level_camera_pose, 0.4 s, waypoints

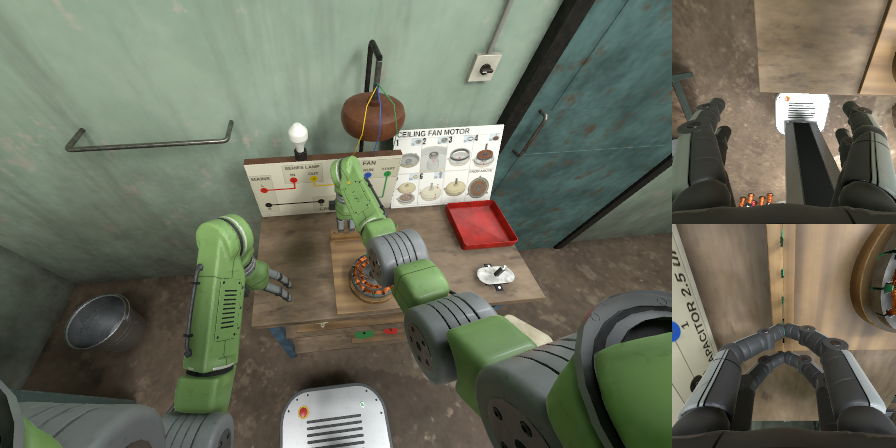R 31 741 542, 1 100 0, 11 0 -99, 0, tips 18 -5 146, 18 6 146, -18 5 145, -18 -4 146. L -196 639 254, 0 100 0, 99 0 11, 126, tips 18 74 147, 18 -74 147, -18 -74 147, -18 74 147. Base. Camera 826, 0 80 60, 100 0 0
R508685385501600500511500401000t500500500i500500500m500500500r500500500 L451660313500600500599500511126t500500500i500500500m500500500r500500500 B500500500

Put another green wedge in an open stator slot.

R509678375500600501532501405000t500525484i500463473m500465474r500537472
